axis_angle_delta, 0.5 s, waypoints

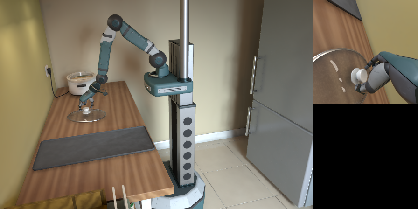R 553 -56 59, 12 -34 -93, 94 33 0, 37, tips 15 11 125, 15 82 126, 7 44 74. Base. Camera 437 1579 711, -20 -90 -38, -97 24 -4

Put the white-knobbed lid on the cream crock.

position: -0.1 0.0 -0.4; rotation: 0.47 -0.59 -0.66 0.1; gripper: 3.0; thumb: 0.0 0.6 0.0; index: 0.0 -0.4 0.0; middle: 0.0 0.0 0.0
